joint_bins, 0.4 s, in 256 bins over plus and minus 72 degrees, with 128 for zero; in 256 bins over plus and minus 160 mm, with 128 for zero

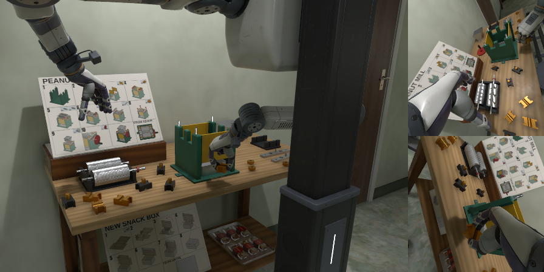R joints -4 18 -71 110 -34 -73 37, 271 14 849, 17 -26 -95, 83 55 0, 24, tips 15 26 124, 24 65 125, 6 65 125, -10 42 56, -22 42 51. L joints 76 92 -100 110 114 -40 -55, 408 391 1048, 0 0 -100, -57 82 0, 96, tips 15 12 123, 21 -106 124, 4 -106 125, -13 -107 122, -28 -104 102. Torso joints 875. Base. Camera -586 644 1261, 81 -52 -28, -54 -84 1

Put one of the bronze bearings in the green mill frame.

149 136 123 157 167 122 87 24 128 128 128 128 128 128 128 128 128 128 128 128 128 128 128 128 128 128 128 128 128 127 255 128 128 128 128 128 128 128 128 128 128 128 128 128 128 128 129 128 128 128
